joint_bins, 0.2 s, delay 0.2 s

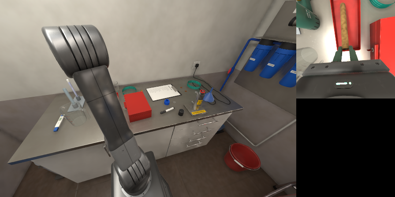R joints -24 26 91 -8 50 -151, 547 117 126, 24 -1 -97, -3 -100 0, 22. Torso joints 459. Base. Camera -87 -23 610, 74 -22 -64, -28 -96 0

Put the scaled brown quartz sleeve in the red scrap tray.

128 134 132 127 118 130 43 128 128 128 128
